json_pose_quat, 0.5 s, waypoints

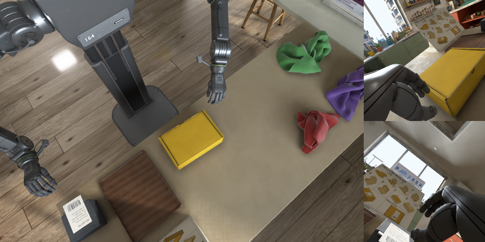R 383 -482 163, 76 9 -64, 64 -5 76, 30, tips 13 18 105, 18 61 105, 3 61 105, -10 61 102, -23 63 92. L 454 205 131, 3 -36 -93, -87 44 -20, 24, tips 13 -21 105, 18 -57 106, 4 -58 105, -10 -58 103, -23 -60 92. Base. Camera 758 -122 944, -33 19 -92, 61 79 -6
{"right": {"position": [0.383, -0.482, 0.163], "rotation": [0.261, 0.642, 0.638, 0.336], "gripper": 0.030, "thumb": [0.013, 0.018, 0.105], "index": [0.018, 0.061, 0.105], "middle": [0.003, 0.061, 0.105], "ring": [-0.010, 0.061, 0.102], "little": [-0.023, 0.063, 0.092]}, "left": {"position": [0.454, 0.205, 0.131], "rotation": [0.079, 0.501, -0.846, 0.167], "gripper": 0.024, "thumb": [0.013, -0.021, 0.105], "index": [0.018, -0.057, 0.106], "middle": [0.004, -0.058, 0.105], "ring": [-0.010, -0.058, 0.103], "little": [-0.023, -0.060, 0.092]}, "base": [0.000, 0.000, 0.000]}

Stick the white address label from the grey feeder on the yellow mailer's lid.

{"right": {"position": [0.399, -0.484, 0.117], "rotation": [0.309, 0.621, 0.619, 0.369], "gripper": 0.025, "thumb": [0.013, 0.020, 0.105], "index": [0.018, 0.058, 0.105], "middle": [0.003, 0.059, 0.105], "ring": [-0.010, 0.059, 0.102], "little": [-0.023, 0.061, 0.092]}, "left": {"rotation": [0.080, 0.501, -0.845, 0.167], "middle": [0.004, -0.057, 0.105]}}
